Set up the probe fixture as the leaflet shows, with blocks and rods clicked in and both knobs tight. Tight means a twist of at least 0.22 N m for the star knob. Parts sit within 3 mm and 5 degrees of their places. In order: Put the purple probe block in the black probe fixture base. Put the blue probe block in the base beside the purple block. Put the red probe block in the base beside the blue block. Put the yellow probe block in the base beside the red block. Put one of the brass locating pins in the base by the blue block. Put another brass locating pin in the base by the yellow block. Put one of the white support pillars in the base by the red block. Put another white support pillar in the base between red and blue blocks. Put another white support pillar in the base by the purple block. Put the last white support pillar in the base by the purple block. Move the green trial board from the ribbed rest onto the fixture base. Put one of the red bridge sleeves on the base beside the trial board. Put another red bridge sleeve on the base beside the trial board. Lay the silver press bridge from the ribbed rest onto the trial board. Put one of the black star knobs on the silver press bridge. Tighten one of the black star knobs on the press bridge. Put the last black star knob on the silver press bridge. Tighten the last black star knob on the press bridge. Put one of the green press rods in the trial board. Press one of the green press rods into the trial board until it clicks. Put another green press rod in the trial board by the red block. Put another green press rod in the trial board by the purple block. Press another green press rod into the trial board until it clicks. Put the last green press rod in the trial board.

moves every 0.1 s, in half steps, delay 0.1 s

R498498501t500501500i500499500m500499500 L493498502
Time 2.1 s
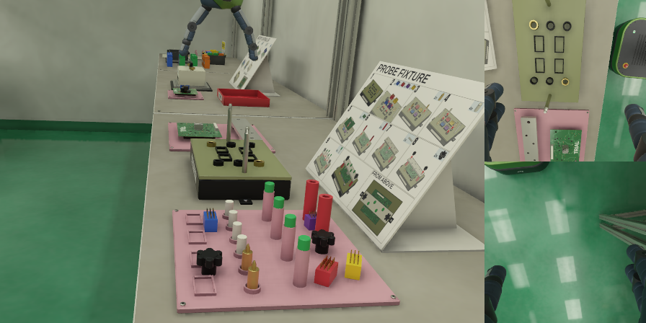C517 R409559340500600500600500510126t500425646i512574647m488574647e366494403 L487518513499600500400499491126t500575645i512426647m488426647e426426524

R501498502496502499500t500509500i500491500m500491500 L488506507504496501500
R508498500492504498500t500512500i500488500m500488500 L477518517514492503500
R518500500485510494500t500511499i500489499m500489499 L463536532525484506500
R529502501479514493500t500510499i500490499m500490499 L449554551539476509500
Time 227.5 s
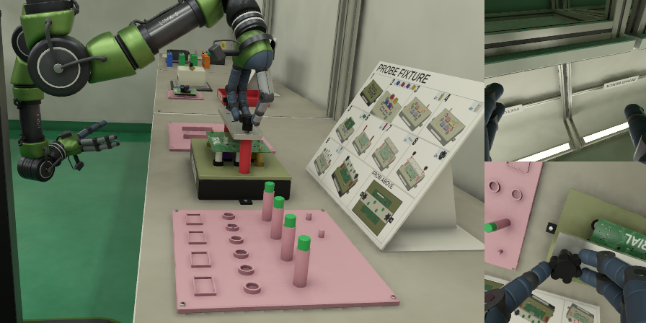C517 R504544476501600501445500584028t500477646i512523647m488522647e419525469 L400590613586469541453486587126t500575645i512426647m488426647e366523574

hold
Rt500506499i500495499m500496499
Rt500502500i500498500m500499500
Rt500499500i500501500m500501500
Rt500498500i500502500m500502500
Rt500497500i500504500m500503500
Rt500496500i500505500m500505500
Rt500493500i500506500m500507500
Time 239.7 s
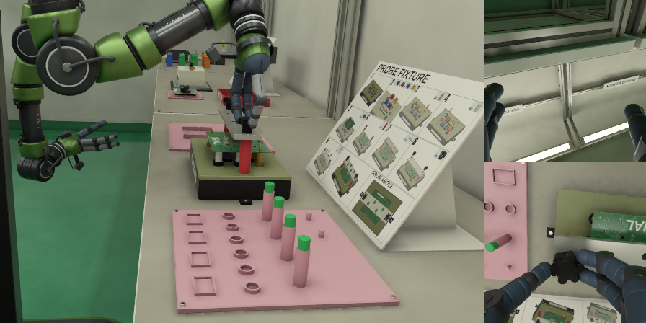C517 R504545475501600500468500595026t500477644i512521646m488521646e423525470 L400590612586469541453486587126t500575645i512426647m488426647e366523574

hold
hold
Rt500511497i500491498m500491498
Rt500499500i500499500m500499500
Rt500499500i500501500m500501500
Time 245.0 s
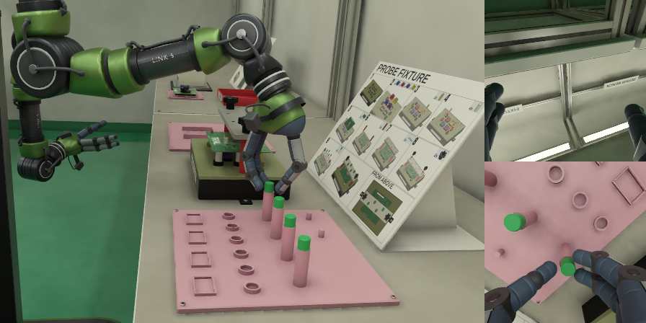C517 R514566443498600501415498552012t500485646i512514647m488514647e417526464 L400590612586469541453486587126t500575645i512426647m488426647e366523574

Rt500505500i500494500m500494500
Rt500505500i500494500
Rt500501499i500498499m500499499
Rt500504498i500497498m500497498
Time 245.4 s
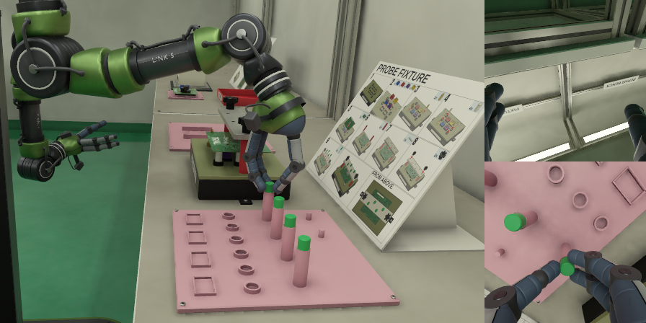C517 R514565443498600501415498552007t500487646i512511648m488511647e417526464 L400590612586469541453486587126t500575645i512426647m488426647e366523574

Rt500506497i500496498m500496498
R500490500i500496498
R500472500
R500452500i500495498
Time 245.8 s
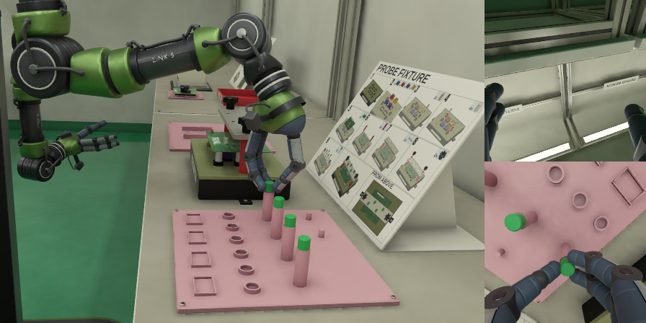C517 R515564443498600501415498552006t500488645i512511647m488511647e417526464 L400590612586469541453486587126t500575645i512426647m488426647e366523574

R498438501
R497432503500498500500
R496434509
R492434525
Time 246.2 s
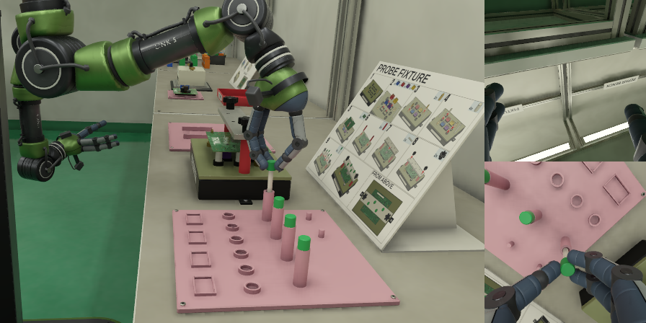C517 R514553444498600501414498552006t500488645i512511647m488511647e420525463 L400590612586469541453486587126t500575645i512426647m488426647e366523574

R487430546
R482422568500498500500
R478416581500496500500
R475412587502494500500
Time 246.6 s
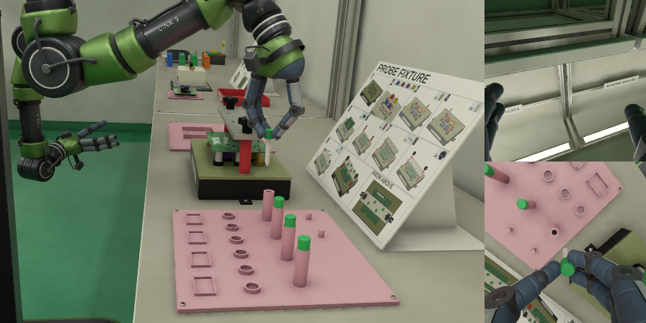C517 R512541454498600501414498551006t500488645i512511647m488511647e422525465 L400590612586469541453486587126t500575645i512426647m488426647e366523574

R474410590501494502500
R474420592501492502500
R472436598500492502500
R470462606500492500500
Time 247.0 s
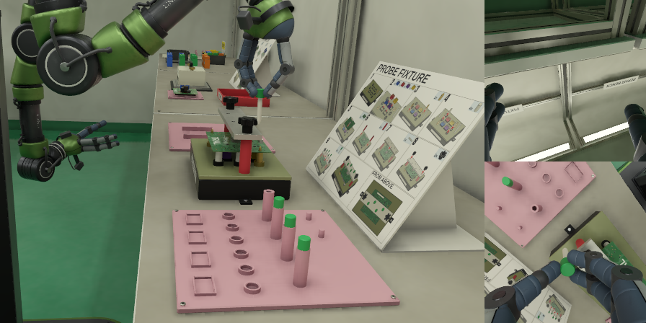C517 R508527469498600501412498547006t500488645i512511647m488511647e426524468 L400590612586469541453486587126t500575645i512426647m488426647e366523574

R468484616502490500500
R467504622502490500500
R464516623501490502500
R464522623501490502500
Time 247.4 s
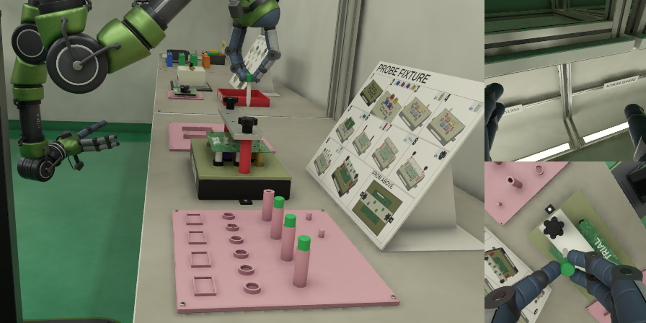C517 R502527492498600500409498541006t500488645i512511647m488511647e425524473 L400590613586469541453487587126t500575645i512426647m488426647e366523574

R467524622502490500500
R467522620502490500500
R469522614
R473518596502494500500
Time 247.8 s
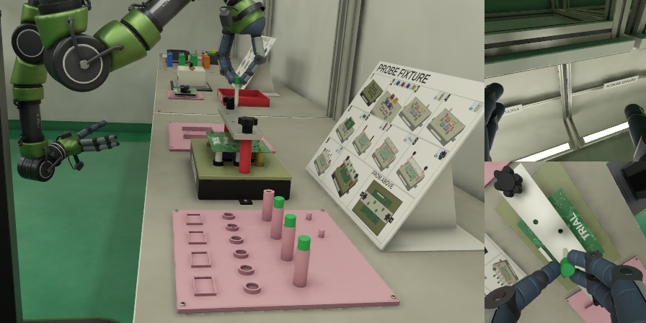C517 R497530510498600500407498537006t500488645i512511647m488511647e424524477 L400590613586469541453487587126t500575645i512426647m488426647e366523574

R478516573
R485510546
R492504523
R496500509
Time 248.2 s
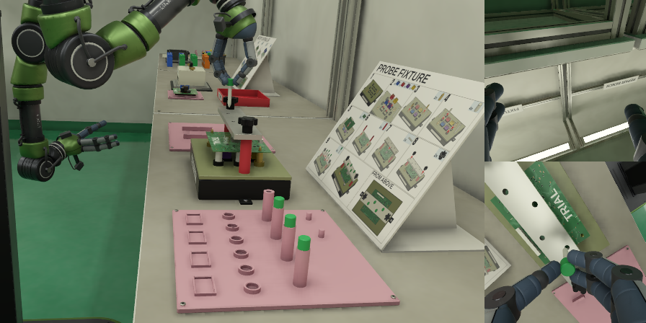C517 R494532521498600501406497535006t500488645i512511647m488511647e424523480 L400590613586469541453487587126t500575645i512426647m488426647e366523574

hold
hold
hold
R499506498
R499512496502500500500
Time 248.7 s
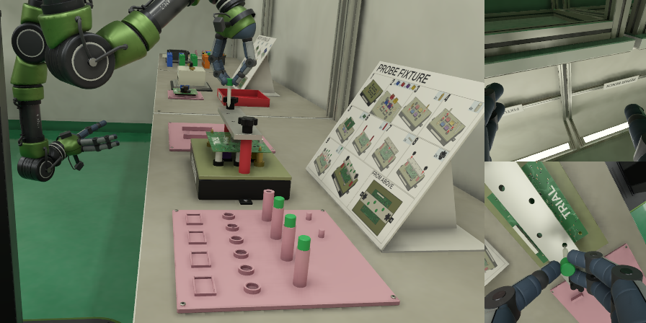C517 R494532521497600501406497535006t500488645i512511647m488511647e424523480 L400590613586469541453487587126t500575645i512426647m488426647e366523574

R499516496503500503500
R499516496
R499516496
R499518498
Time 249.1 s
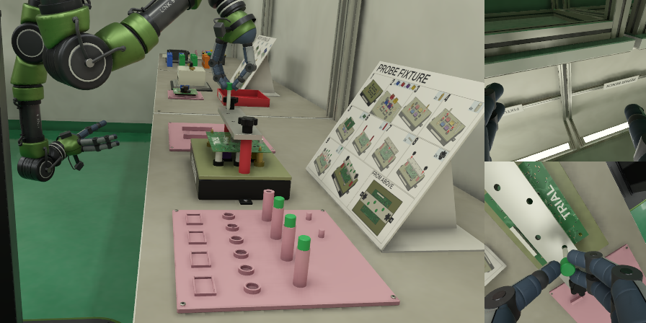C517 R494535520496600503407495535006t500488645i512511647m488511647e423524479 L400590613586469541453487587126t500575645i512426647m488426647e366523574

R499524498
R498530500
R498540500
R498548500
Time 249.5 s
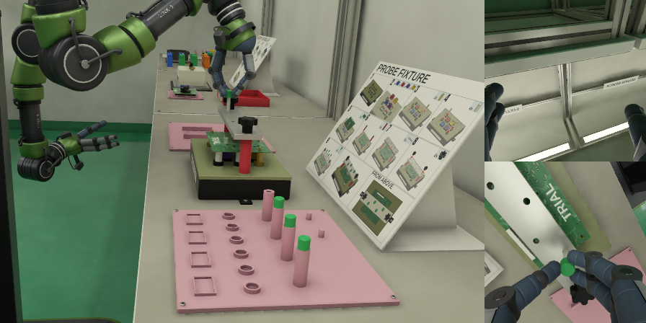C517 R494540521496600502407495535006t500488645i512511647m488511647e421524477 L400590613586469541453487587126t500575645i512426647m488426647e366523574

R499546498m500495498
R499536498
R499520498
hold
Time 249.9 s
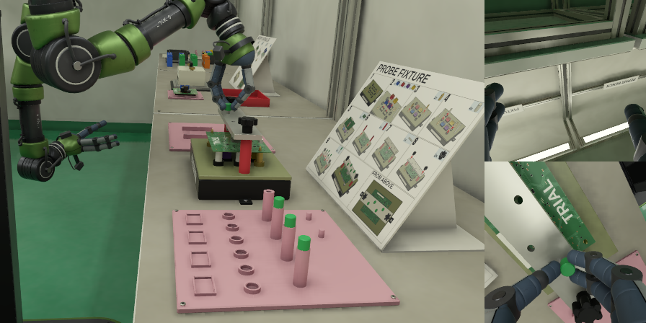C517 R494547520496600503407495535006t500488645i512511647m488511646e418525475 L400590613586469541453487587126t500575645i512426647m488426647e366523574

hold
hold
hold
Rt500502499i500498499m500498499
Rt500500499i500499500m500499500
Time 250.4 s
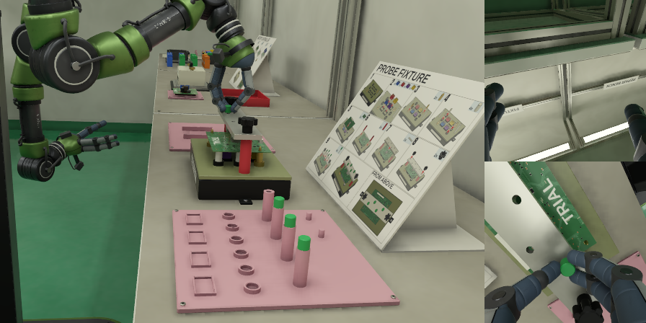C517 R494547520496600503407495535006t500487645i512511647m488511646e418525475 L400590613586469541453487587126t500575645i512426647m488426647e366523574

Rt500499500i500502500m500502500
Rt500497500i500503500m500503500
Rt500496500i500504500m500504500
Rt500496500i500504500m500504500
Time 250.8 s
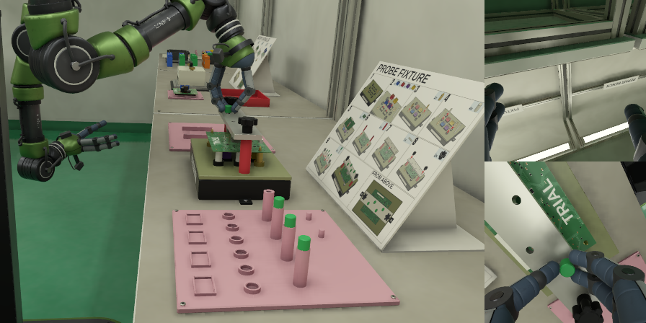C517 R494547520496600503407495535012t500484645i512514647m488514647e418525475 L400590613586469541453487587126t500575645i512426647m488426647e366523574

Rt500498500i500504500m500503500
R500500500t500499500m500502500
R498494501499500498500
R497486503496500493500m500501500
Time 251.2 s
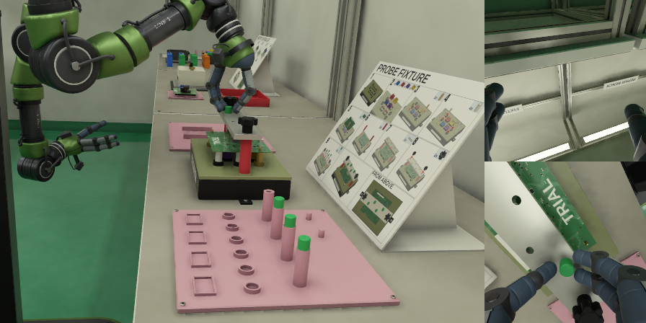C517 R494547520496600502407496535018t500482645i512517647m488517647e418525475 L400590613586469541453487587126t500575645i512426647m488426647e366523574

R492480506496500491500
R486478507
R480482506
R476488507498500500500
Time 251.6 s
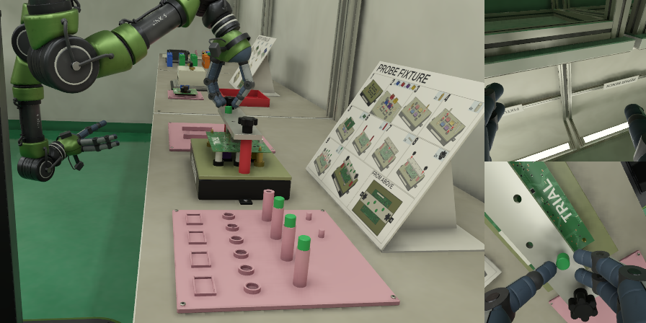C517 R492544522500600501406500535018t500482645i512517647m488517647e417525475 L400590613586469541453487587126t500575645i512426647m488426647e366523574

R478498505
R485510505t500499500
R493518502
R498524500
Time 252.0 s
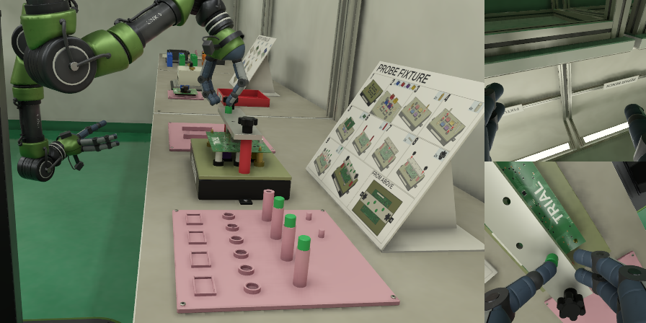C517 R490544522501600500406501535018t500482645i512517647m488517647e416525475 L400590613586469541453487587126t500575645i512426647m488426647e366523574

R498526500
Rt500499502
hold
Rt500498503
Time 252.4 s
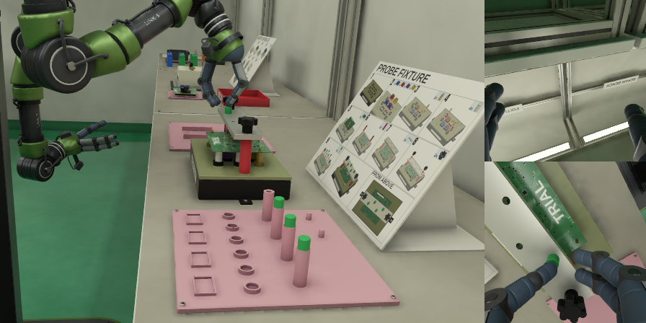C517 R490545522502600499407503536017t500483644i512517647m488517647e416525475 L400590612586469541453487587126t500575645i512426647m488426647e367523574

R498514500
R496500501t500497503
R496494499
R498494500t500497502
hold
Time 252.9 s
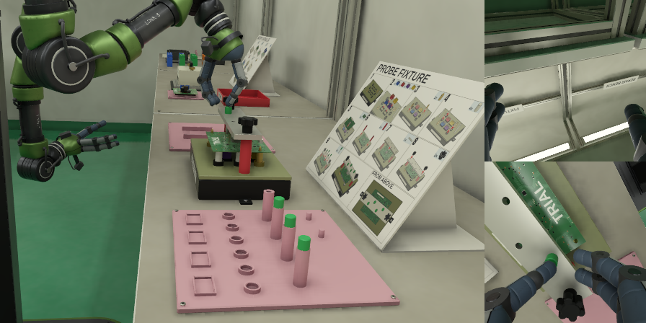C517 R489544523501600499406501535019t500481646i512517647m488517647e416525475 L400590613586469541453487587126t500575645i512426647m488426647e366524574

hold
Rt500500499
Rt500501499
R501498496
R504492484t500501499
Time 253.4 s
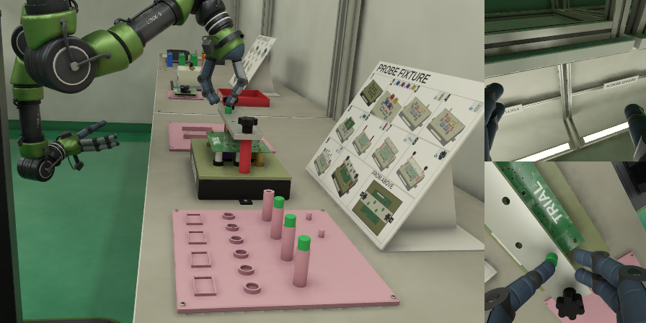C517 R489544523500600500406500535020t500480646i512517647m488517647e417525475 L400590613586469541453487587126t500575645i512426647m488426647e366523574

R508486465
R515484436500504500500
R523484411502506500500
R530482392502508500500
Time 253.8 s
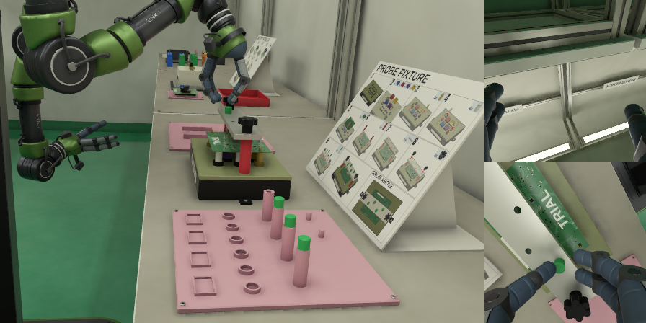C517 R491542516500600500407500536019t500481645i512517647m488517647e416525473 L400590613586469541453487587126t500575645i512426647m488426647e366523574

R533484380500508500500
R534482376500510500500
R534484375500510500500
R534486375500512500500
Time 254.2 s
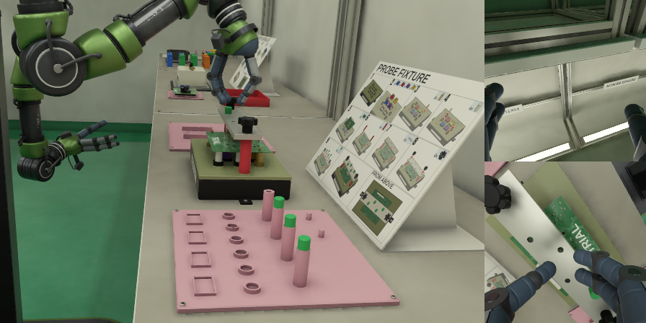C517 R498539493499600501409499542019t500481645i512517647m488517647e415526469 L400590613586469541453486587126t500575645i512426647m488426647e366523574

R532488374498512500500
R532494374498512500500
R534502375498512501500
R533518378500512502500
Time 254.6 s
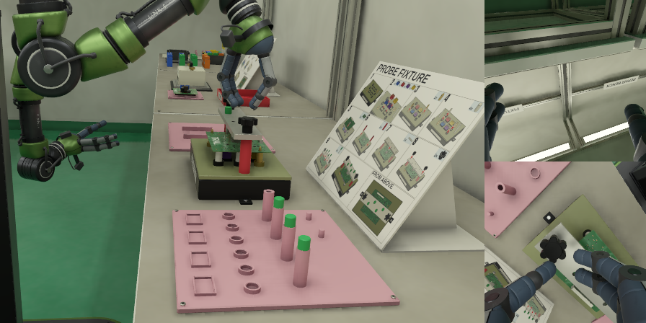C517 R503537475499600501412499547019t500481645i512517647m488517647e417526467 L400590613586469541453486587126t500575645i512426647m488426647e366523574

R533532380500512500500
R532544384500510500500
R531552386500510500500
R531556388498510500500
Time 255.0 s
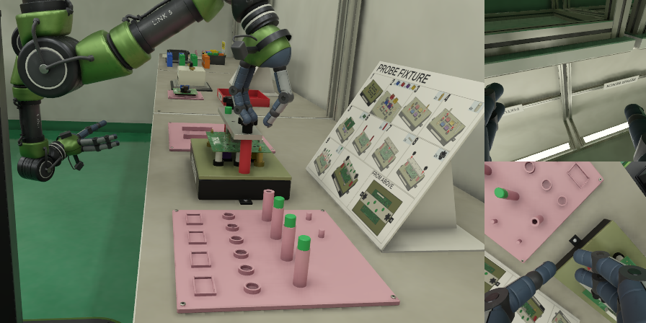C517 R510544452498600502416497554019t500481645i512517647m488517647e419525464 L400590612586469541453486587126t500575645i512426647m488426647e366523574

R529558388498508500500
R528554393498506500500
R525550403500506500500
R520540425
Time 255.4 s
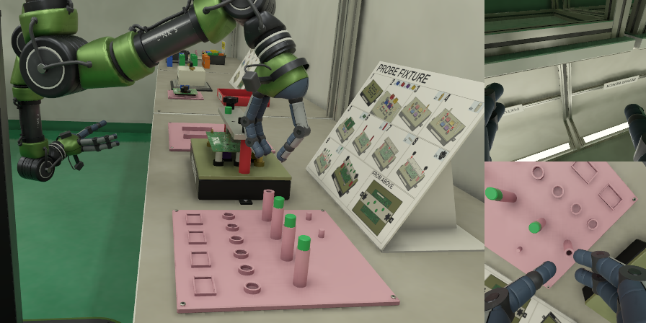C517 R515553435497600502418497557019t500481645i512517647m488517647e423525461 L400590612586469541453486587126t500575645i512426647m488426647e366523574

R515528444499504498500
R507516469
hold
hold
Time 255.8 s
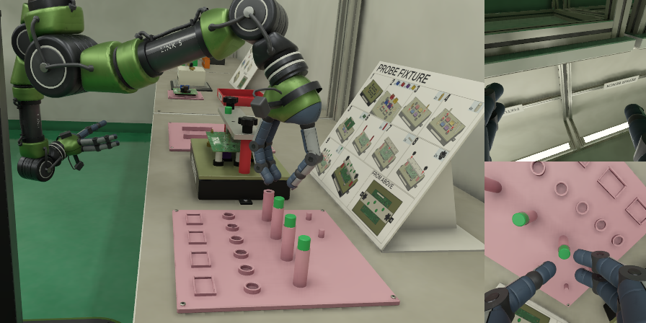C517 R518558426498600502419497559019t500481645i512517647m488517647e425524459 L400590612586469541453486587126t500575645i512426647m488426647e366523574

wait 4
R498498501
hold
hold
R500508502
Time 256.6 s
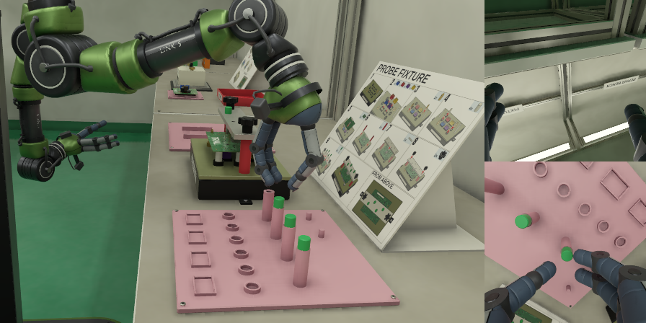C517 R517558426498600502419497559019t500481645i512517647m488517647e425524460 L400590612586469541453486587126t500575645i512426647m488426647e366523574

R498520501
R498530501
R498534501
R498530501
